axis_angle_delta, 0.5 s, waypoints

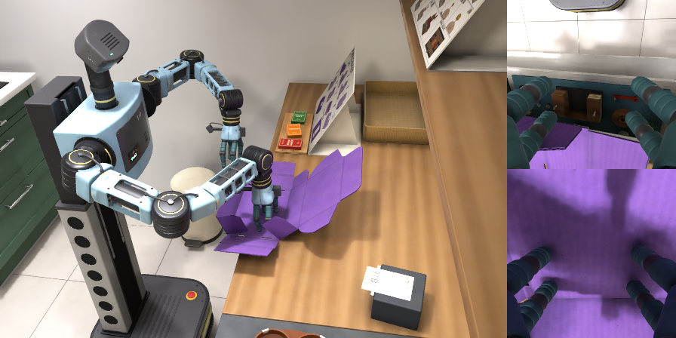R 524 -51 878, 9 0 -100, 2 100 0, 68, tips 18 -42 131, 19 42 131, -19 42 131, -19 -42 131. L 353 216 902, -1 -26 -97, 3 96 -26, 69, tips 19 43 131, 19 -43 131, -19 -42 131, -19 42 131. Base. Camera 736 -1126 1838, -18 80 -58, 98 18 -6

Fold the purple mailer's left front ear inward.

right position: 0.0 -0.1 -1.0; rotation: -0.93 0.32 0.15 0.1; thumb: 0.0 0.1 0.1; index: 0.0 -0.1 0.1; middle: 0.0 0.1 0.0; ring: 0.0 0.0 0.0
left position: 0.0 0.0 -0.7; rotation: 0.79 0.50 0.35 0.1; gripper: 6.9; thumb: 0.0 0.0 0.0; index: 0.0 0.0 0.0; middle: 0.0 0.0 0.0; ring: 0.0 0.0 0.0
base: 0.0 0.0 0.0
